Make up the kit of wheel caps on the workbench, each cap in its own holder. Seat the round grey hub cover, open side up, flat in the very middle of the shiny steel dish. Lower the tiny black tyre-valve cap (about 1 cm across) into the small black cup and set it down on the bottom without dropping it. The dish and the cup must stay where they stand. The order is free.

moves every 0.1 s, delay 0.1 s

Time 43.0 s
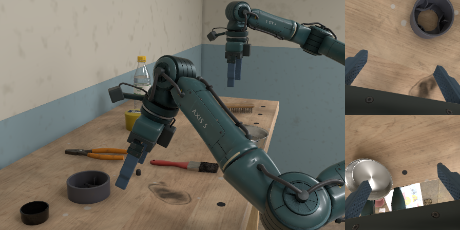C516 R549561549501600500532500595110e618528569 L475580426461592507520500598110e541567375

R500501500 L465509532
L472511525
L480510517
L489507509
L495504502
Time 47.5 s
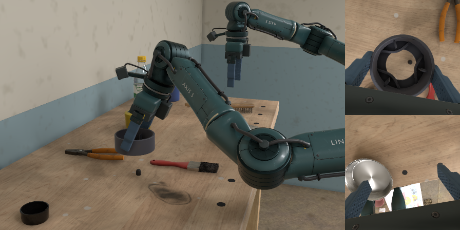C516 R549561549501600500532500595110e618528569 L482576460460591512530500596091e539564399

L541501531500503499500e503506514
L541500530500503500500e500495510
L542500531500503500500e498486507
L541500530500503499500e498482508
L541500531500504499500e498477510
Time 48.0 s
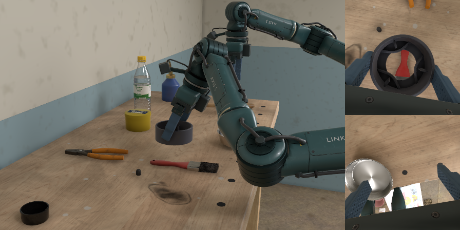C516 R549561549501600500532500595110e618528569 L505577477461591514535500594091e539560405

L541499531500504500500e499475512
L541499530500503500500e502482518
L542499530500503499500e505486524
L541500530501503499500e507489527
L541500531501503500500e508487526
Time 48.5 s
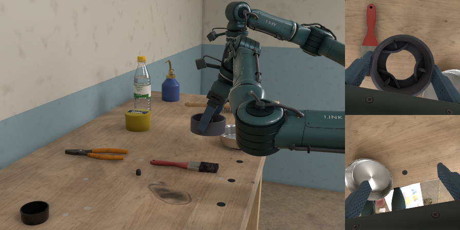C516 R549561549501600500532500595110e618528569 L527576494463591516540500591091e540550416

Re500499500 L541502531500503500500e510485528
L541504530500503500500e513490531
L538508528500503500500
L535510525500503499500
L526509519
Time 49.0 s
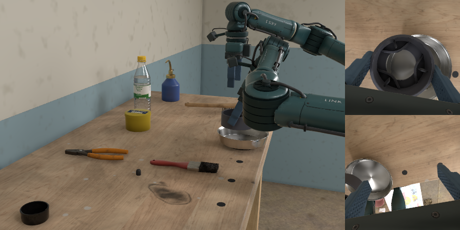C516 R549561549501600500532500595110e618528569 L549579510463591518545500589091e547547432

L516506512501502500500
L508503506
hold
hold
hold
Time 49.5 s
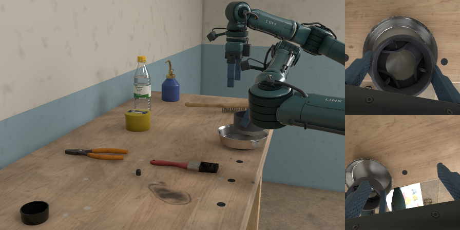C516 R549561549501600500532500595110e618528569 L555581515464591520547500588091e549548435

L495507502
L490515504
L490520504
L492519503
L496516502
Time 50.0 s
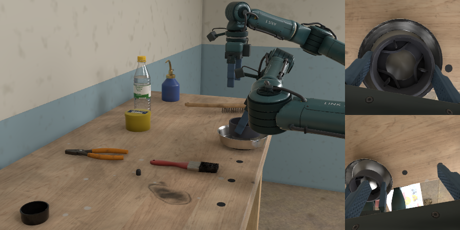C516 R549561549501600500532500595110e618528569 L551589516464591520547500588091e549552435

L499512500
L500508500
L500506500
L500504500499500500500
hold
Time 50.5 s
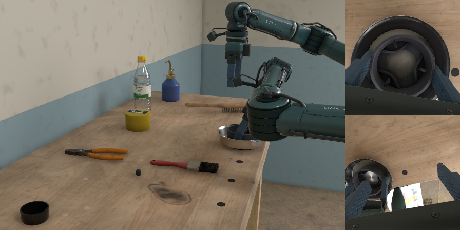C516 R549561549501600500532500595110e618528569 L551593516464591519547500588091e549554435

L500501500500500500500
hold
hold
L500501500500500500509
hold
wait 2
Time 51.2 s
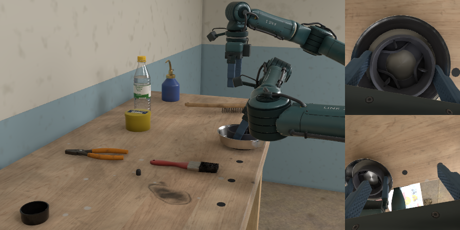C516 R549561549501600500532500595110e618528569 L551593516464591519547500588100e549554435

L500500500
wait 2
L500490500500499501500
L499480499e500485502
L495474496501499502500
L488474491501498503460
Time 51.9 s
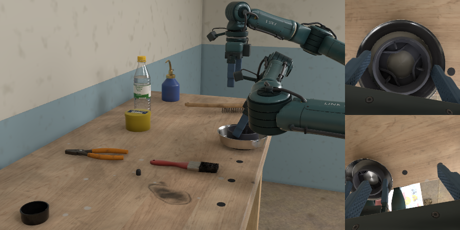C516 R549561549501600500532500595110e618528569 L550586516462590519546500589100e549550435

L476484482501497503460
L465496473501497503460
L459502468501497503460
L459502467501497503460
L459502467501497503460
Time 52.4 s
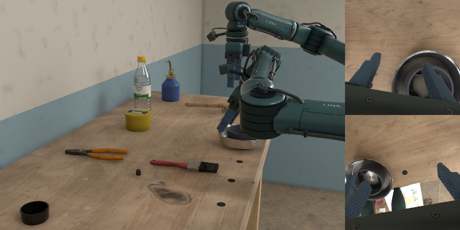C516 R549561549501600500532500595110e618528569 L532583502456588519541501591061e541550419

L458502467502497503466e489502462
L458502467502497503500e491499462
L459503467501498503500
L459502467501497503500
L458502467501497504500
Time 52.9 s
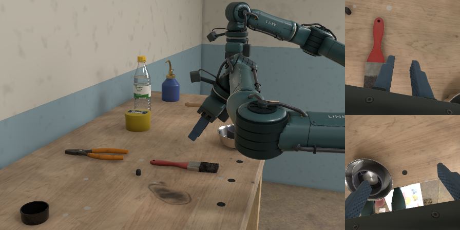C516 R549561549501600500532500595110e618529569 L512584485451585519537500593027e537550403

L458504467501497504500
L459506468501497503500
L462508469501497503500e502504473
L465510472501497503500e502502479
L474510479501498502500
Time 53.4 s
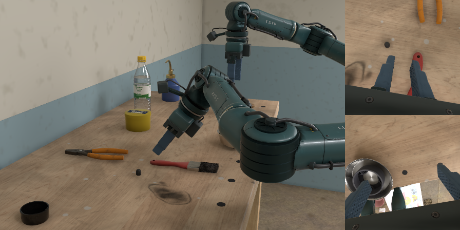C516 R549561549501600500532500595110e618528569 L490587468444581518532501595027e537553387

L483508486
L492503494
L498501498500500501500
hold
hold
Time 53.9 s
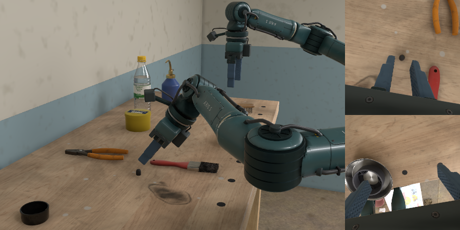C516 R549561549501600500532500595110e618528569 L483589462443580518531501595027e538555382

hold
hold
hold
L500500501
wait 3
L497506501
L494511503500499500500
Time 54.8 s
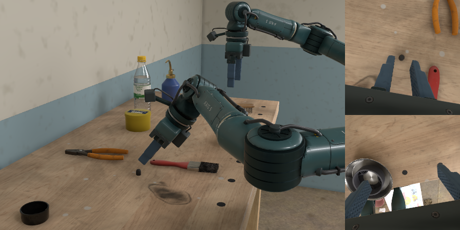C516 R549561549501600500532500595110e618528569 L483589463443580518531500595027e538555382

L493513503
L493511502501500500497
L494509502
L495508502500500500500
L495507502500500500497
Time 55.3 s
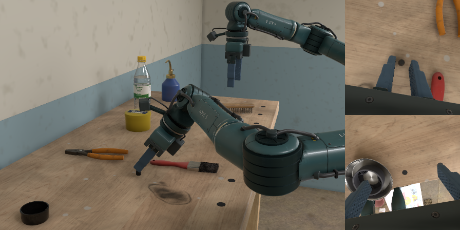C516 R549561549501600500532500595110e618528569 L480596464443580518530500595024e538558384

L495506501500500500500
L497503500
L499501500
hold
L500500500500500500497
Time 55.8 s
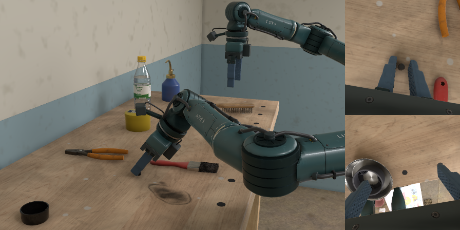C516 R549561549501600500532500595110e618528569 L478598465443580518530500595021e538559385

hold
L500500500500500500497
hold
L500500500500500500497
hold
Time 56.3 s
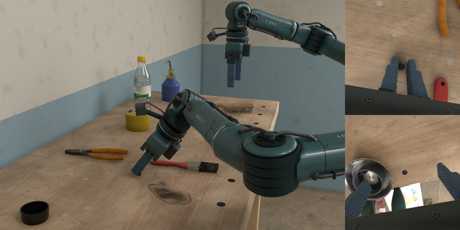C516 R549561549501600500532500595110e618528569 L478598465443580518530500595015e538559385

L500500500500500500497
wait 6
L500500499
hold
hold
hold
L498490499500499500500
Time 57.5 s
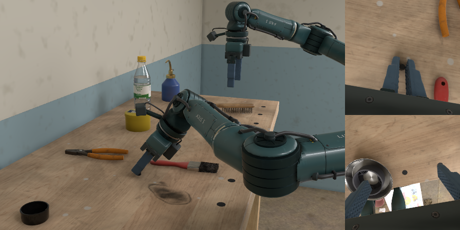C516 R549561549501600500532500595110e618528569 L478598464443580518530500595012e538559385

L496480496500497500500
L490470489500495500500
L483469480500493500500
L474477470500492500500e500487492
L469490463500492500500e501490488
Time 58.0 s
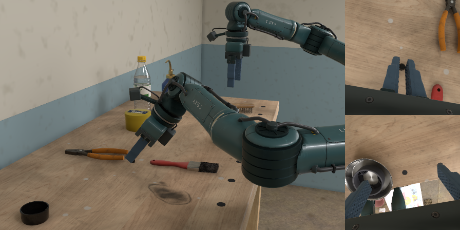C516 R549561549501600500532500595110e618528569 L474587460441580514523500597012e537554384

L466497461500493500500
L465499460500493500500
L466500461500493500500
L466501460500493500500
L466502460500493501500
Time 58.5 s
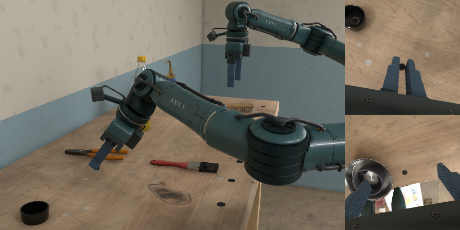C516 R549561549501600500532500595110e618528569 L454584436440580505508500600012e538551380

L466504461500493501500
L468508463499493500500
R500500500 L471510467499494500500
L478509475500495501500
L487506485500497501500
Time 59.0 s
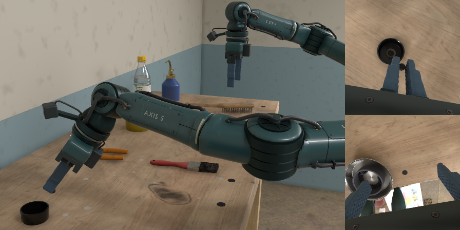C516 R549561549501600500532500595110e618528569 L436588416440580498496500600012e537551387

L494503493
L498501498
hold
hold
hold
hold
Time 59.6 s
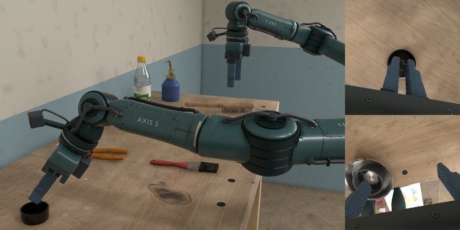C516 R549561549501600500532500595110e618528569 L434589413440580496494500600012e537551388

L498501501
L496503501
L496504501500499500500
L497504500
L497505500
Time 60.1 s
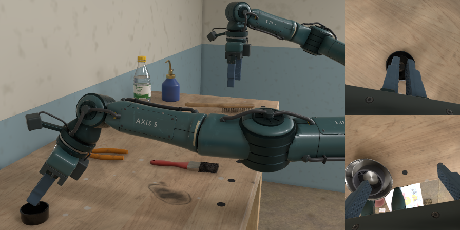C516 R549561549501600500532500595110e618528569 L432591414440580496493500600012e537551393

L498505500
L499506500
L499506500
L499506500
L500505500
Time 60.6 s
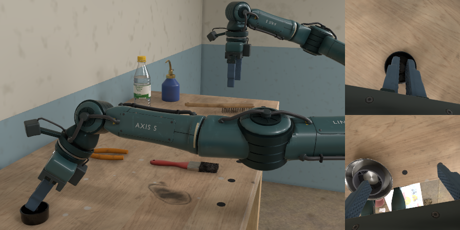C516 R549561549501600500532500595110e618528569 L432593414440580496493500600012e537552395

L500505500
L500506500
L500506500
L500505500
L500504500
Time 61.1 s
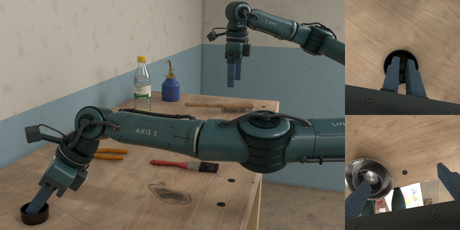C516 R549561549501600500532500595110e618528569 L432597414440580496493500600012e537553395

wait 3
L500500500
L500499500
L500498499
hold
L500501499
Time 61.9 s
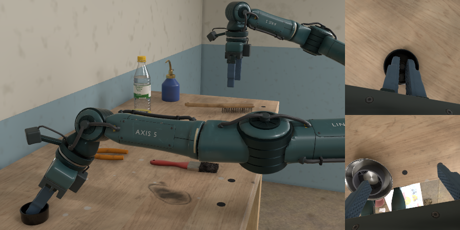C516 R549561549501600500532500595110e618528569 L432597414440580496493500600012e537553395

L500502499
L500502499
hold
hold
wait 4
L500501500500500500503
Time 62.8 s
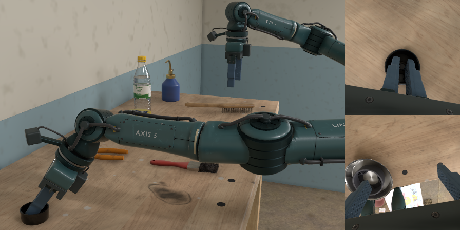C516 R549561549501600500532500595110e618528569 L432597413440580496493500600012e537554395

hold
L500501500
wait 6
L500499500
hold
L500499500
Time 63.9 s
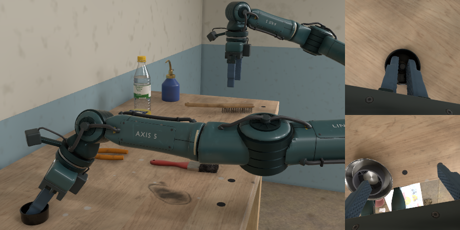C516 R549561549501600500532500595110e618528569 L432597413440580496493500600015e537554394

hold
hold
L502495501
L504489501
L506484500e500493484
L508480500500500499540e501490483
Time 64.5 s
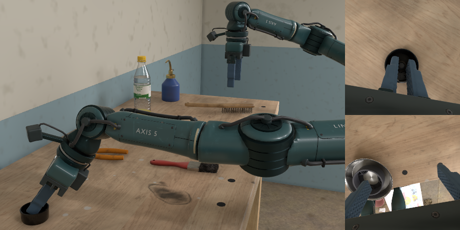C516 R549561549501600500532500595110e618528569 L433594413440580496493500600015e537552390

L512476500501500499540
L516472501500500500540
L520466501500500500540
L523464501500500500540
L519470501500500500540
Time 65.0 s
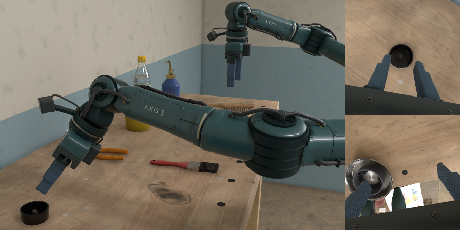C516 R549561549501600500532500595110e618529569 L442578414440580496493500600048e538547377

L513481501500500499540
L506491501500500499540
L502497500500500500540
hold
hold
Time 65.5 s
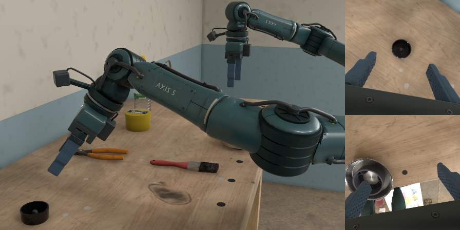C516 R549561549501600500532500595110e618529569 L446571414440580496493500600093e539545374

hold
hold
hold
hold
hold
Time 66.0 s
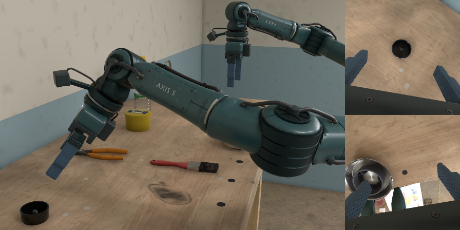C516 R549561549501600500532500595110e618529569 L446571414440580496493500600110e539545374

hold
hold
hold
hold
hold
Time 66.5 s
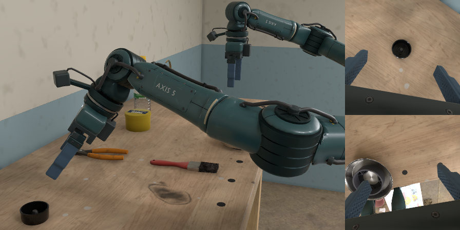C516 R549561549501600500532500595110e618529569 L446571414440580496493500600110e539545374

done
